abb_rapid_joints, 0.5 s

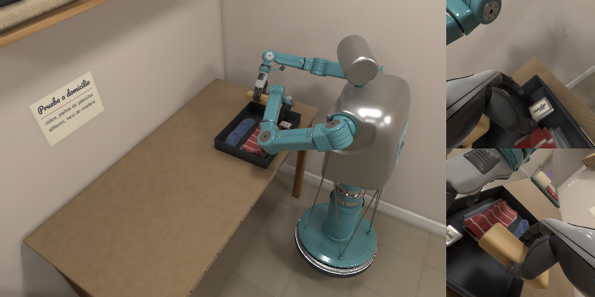R joints 82 23 -56 61 94 -85 -57, 590 -119 958, 0 0 -100, 0 100 0, 44, tips 15 19 124, 21 77 125, 4 78 124. L joints 69 7 -64 94 68 -75 -12, 432 -101 917, 0 0 -100, -6 100 0, 57, tips 15 -10 125, 21 -83 125, 4 -83 125. Torso joints 268. Base. Camera -123 1259 2006, 43 -60 -68, -84 -54 -6
T_ROB_R: MoveAbsJ [81.7,22.9,-55.7,61.2,93.7,-85.1,-57.3], vmax, fine, tool0;
T_ROB_R: g_MoveTo 44.2;
T_ROB_R: Set_thumb [15.1,18.6,124.1];
T_ROB_R: Set_index [21.2,77.4,125.2];
T_ROB_R: Set_middle [3.8,78.3,124.4];
T_ROB_L: MoveAbsJ [69.2,7.3,-64.1,94.2,67.5,-74.5,-12.0], vmax, fine, tool0;
T_ROB_L: g_MoveTo 57.3;
T_ROB_L: Set_thumb [15.2,-10.5,124.6];
T_ROB_L: Set_index [21.4,-82.9,125.3];
T_ROB_L: Set_middle [3.6,-82.6,125.2];
Set_torso [268.1];
Set_base [0.0,0.0,0.0];

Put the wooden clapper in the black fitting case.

T_ROB_R: MoveAbsJ [79.0,24.6,-55.6,64.2,93.1,-83.7,-57.2], vmax, fine, tool0;
T_ROB_R: g_MoveTo 29.5;
T_ROB_R: Set_thumb [18.0,46.7,116.9];
T_ROB_R: Set_index [20.5,57.4,121.1];
T_ROB_R: Set_middle [3.9,70.0,122.5];
T_ROB_L: MoveAbsJ [68.8,20.8,-57.8,107.4,66.6,-78.8,0.3], vmax, fine, tool0;
T_ROB_L: g_MoveTo 57.9;
T_ROB_L: Set_thumb [15.3,-10.0,124.6];
T_ROB_L: Set_index [21.3,-82.4,125.3];
T_ROB_L: Set_middle [4.6,-83.6,125.2];
